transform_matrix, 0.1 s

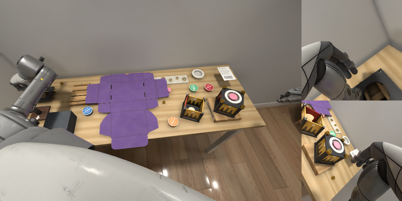R 585 -374 1046, 25 -7 -97, 56 82 9, 104, tips 9 -10 133, 25 112 135, 7 113 135, -11 113 131. L 300 845 895, -3 14 -99, 43 -89 -14, 30, tips 15 -28 134, 26 -74 136, 7 -73 136, -11 -43 71. Base. Head 24 56. Camera 119 30 1511, 51 22 -83, 40 -92 0
right matrix: -0.790 0.561 0.249 0.585 0.564 0.823 -0.066 -0.374 -0.242 0.088 -0.966 1.046; gripper: 0.104; thumb: 0.009 -0.010 0.133; index: 0.025 0.112 0.135; middle: 0.007 0.113 0.135; ring: -0.011 0.113 0.131
left matrix: 0.901 0.433 -0.030 0.300 0.433 -0.890 0.143 0.845 0.036 -0.142 -0.989 0.895; gripper: 0.030; thumb: 0.015 -0.028 0.134; index: 0.026 -0.074 0.136; middle: 0.007 -0.073 0.136; ring: -0.011 -0.043 0.071
base: 0.000 0.000 0.000
head: 0.415 0.977

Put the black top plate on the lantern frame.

right matrix: -0.790 0.561 0.248 0.584 0.564 0.823 -0.065 -0.373 -0.241 0.089 -0.966 1.046
left matrix: 0.864 0.499 -0.061 0.288 0.503 -0.856 0.120 0.870 0.008 -0.135 -0.991 0.888
head: 0.413 0.977
